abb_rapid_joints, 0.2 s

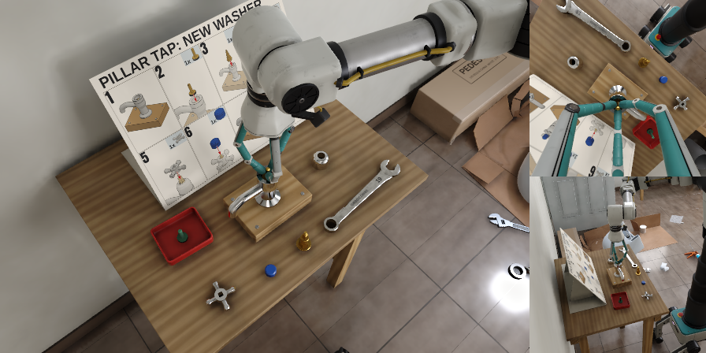R joints 75 36 -87 112 77 -89 -25, 523 -83 970, 0 0 -100, -18 98 0, 5, tips 0 -9 199, 8 5 199, -7 5 200. Torso joints 468. Base. Camera 177 175 1633, 43 -31 -85, -59 -81 0
MoveAbsJ [75.4,35.9,-86.9,112.3,76.8,-89.4,-24.5], vmax, fine, tool0;
g_MoveTo 5.4;
Set_thumb [0.0,-9.1,199.2];
Set_index [8.0,5.0,199.4];
Set_middle [-7.5,4.5,199.6];
Set_torso [467.7];
Set_base [0.0,0.0,0.0];

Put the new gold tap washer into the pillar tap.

MoveAbsJ [75.4,35.9,-86.9,112.2,76.9,-89.4,-25.1], vmax, fine, tool0;
g_MoveTo 8.3;
Set_thumb [0.0,-10.4,199.1];
Set_index [9.5,5.9,199.4];
Set_middle [-9.0,5.4,199.6];
Set_base [-0.1,0.0,0.0];
